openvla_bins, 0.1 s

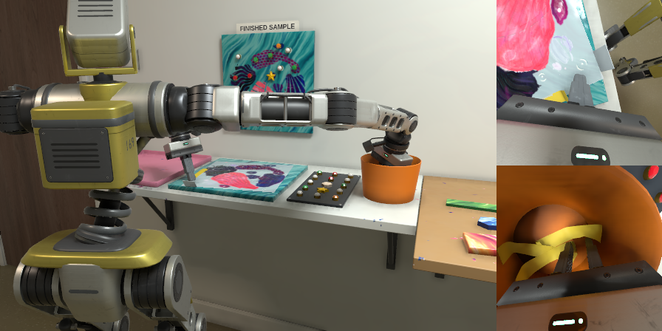R 399 57 1234, -11 85 52, -42 -51 75, 24. L -182 38 1326, 26 97 1, -80 22 -55, 0. Base. Camera 416, -2 -96 -27

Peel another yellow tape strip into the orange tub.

128 117 126 128 128 128 57 128 128 128 128 128 128 0 128 128 128
